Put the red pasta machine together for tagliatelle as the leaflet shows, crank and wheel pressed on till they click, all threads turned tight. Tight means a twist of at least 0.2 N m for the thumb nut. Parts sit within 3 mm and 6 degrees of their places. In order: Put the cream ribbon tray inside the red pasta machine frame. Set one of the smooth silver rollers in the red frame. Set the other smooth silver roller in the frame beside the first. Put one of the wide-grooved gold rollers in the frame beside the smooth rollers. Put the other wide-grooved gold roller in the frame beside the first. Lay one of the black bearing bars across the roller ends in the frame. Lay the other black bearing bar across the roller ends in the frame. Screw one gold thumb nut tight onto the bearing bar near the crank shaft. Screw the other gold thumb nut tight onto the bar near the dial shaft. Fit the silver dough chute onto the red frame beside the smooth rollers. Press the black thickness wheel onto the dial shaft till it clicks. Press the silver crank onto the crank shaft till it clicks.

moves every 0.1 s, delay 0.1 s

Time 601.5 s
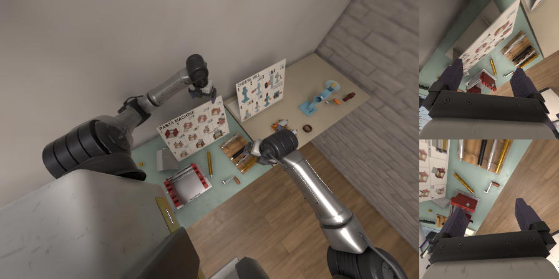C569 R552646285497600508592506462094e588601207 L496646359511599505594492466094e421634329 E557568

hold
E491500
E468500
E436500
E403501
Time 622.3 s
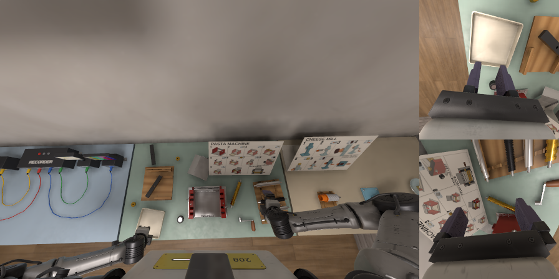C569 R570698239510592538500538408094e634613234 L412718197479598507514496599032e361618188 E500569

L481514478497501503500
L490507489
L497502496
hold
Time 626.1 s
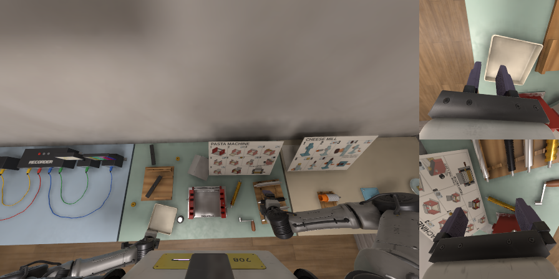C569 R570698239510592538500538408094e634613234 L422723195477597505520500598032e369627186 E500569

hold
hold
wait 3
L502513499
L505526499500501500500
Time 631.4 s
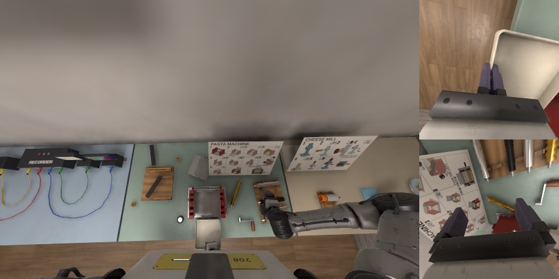C569 R571696239510592538499538408094e635610234 L496740177476597499499501600002e436654173 E500569

hold
hold
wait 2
L500503514501499500500
L500505528502499501500
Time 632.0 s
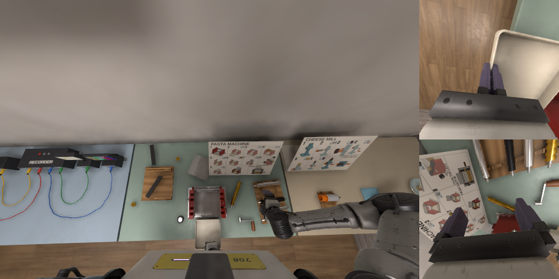C569 R571696239510592538499538408094e635610234 L495740178476597499499501600002e436655174 E500569

L499504536
L499503536
L498502537
L500501538
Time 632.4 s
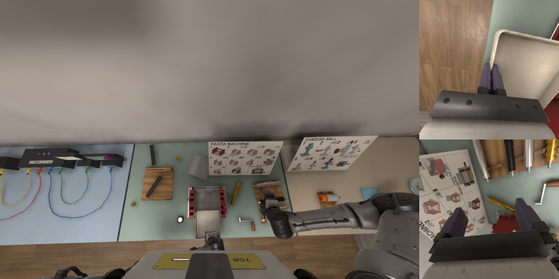C569 R571696239510592538499538408094e635610234 L495742193475597500498499600002e437657181 E500569

L499501538
L499501536
L499501529
L500502521
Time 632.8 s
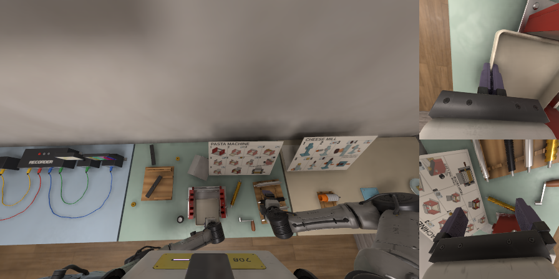C569 R571696239510592538499538408094e635610234 L495743210475597500498499600002e438659189 E500569

L500503515
L500503512
L500502506
hold
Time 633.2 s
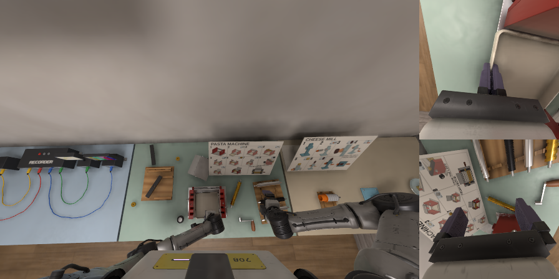C569 R571696239510592538499538408094e635610234 L495744215475597500498499600002e439659193 E500569

hold
hold
L500500500500500500516
hold
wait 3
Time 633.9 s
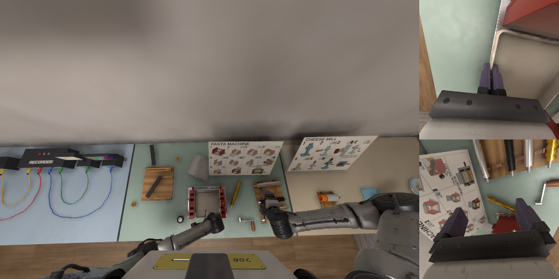C569 R571696239510592538499538408094e635610234 L495744215475597500498499600009e439659193 E500569

hold
hold
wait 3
R514511505500500496460 L503486500e496500500
R529522511500500492460 L506471500e492499497
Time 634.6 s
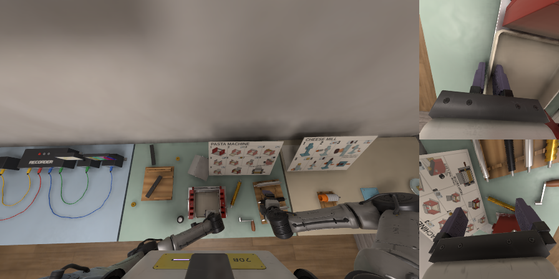C569 R571696239511592538499538408094e635610234 L495744215475597500498499600018e438659193 E500569

R539528515500500489460 L502463500501500500500e487498493
R542530516500501488500 L494459500503500500500
R542531516500501487460 L481455500504501500500
R541530515499501488460 L471453500505502500500
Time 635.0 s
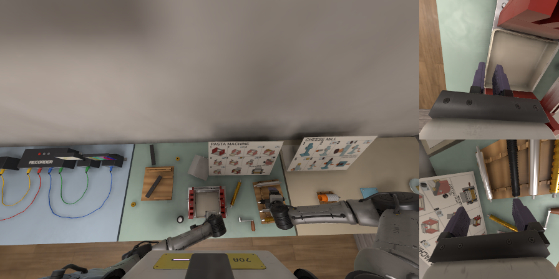C569 R591711247529588538506538408071e634611235 L493724216476597504499495600018e429658189 E500569

R534525512499500490464 L461457500506502500500
R525518509500500492500e494506506 L456462500506501500500
R513509505 L451468500506501500500
R504502502 L447473500506502500500
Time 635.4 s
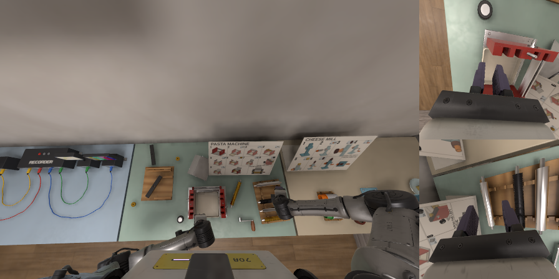C569 R602719251538585537510536407040e632613237 L478708216477597512501488599018e408652185 E500569

L445478500506502500500
L443482500506501501500
L443486500506501500500
L442489499506502500500e445457506
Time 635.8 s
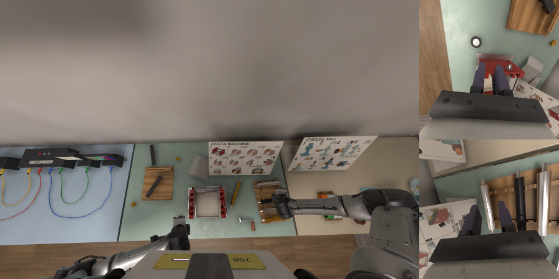C569 R603719251538585537510536407035e632613237 L454699216478595521503479598018e383638184 E500569

L442492500506502500500
L444494500506502500500
L453496500505501500500
L465498500503501500500
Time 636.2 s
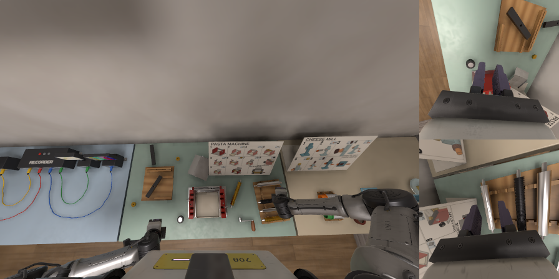C569 R602719251538585537510536407035e632613237 L427696216479593531505470595018e364618188 E500569

L481500500
L494500500501500500500
hold
hold
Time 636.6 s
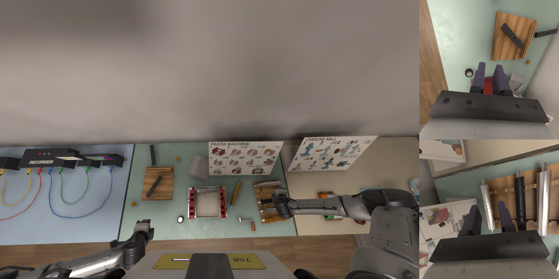C569 R603719251539585537510536407035e632613237 L422696216480592533506468595018e361614189 E500569

R495512507498497508500
R490524514497493517500
R488529518498491521500 L500500500
R488528516498492520500
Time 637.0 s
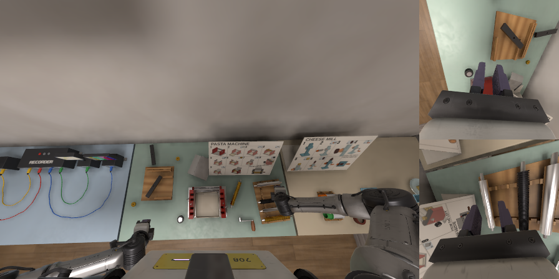C569 R600726255522590537510535407035e631614237 L422696216479592533506468595018e361614189 E500569

R490524513498494516500
R493521511498495511500
R496518508499497506500
R497517507500499504500
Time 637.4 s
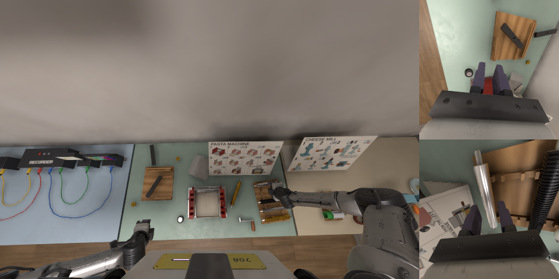C569 R596737260499594535511535407035e628619238 L422696216479592532506468595018e361614189 E500569

R498516507e489511505
R499514506500499500465e489510506
R499508505
hold
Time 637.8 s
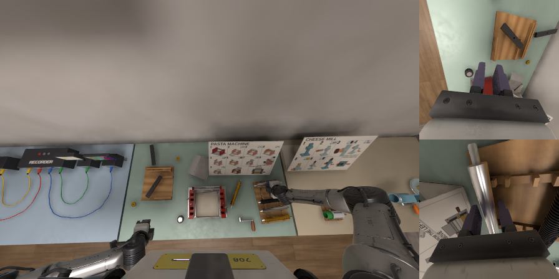C569 R595743263496593536511536407035e624623239 L422695216479592533506468595018e361614189 E500569

hold
hold
hold
hold
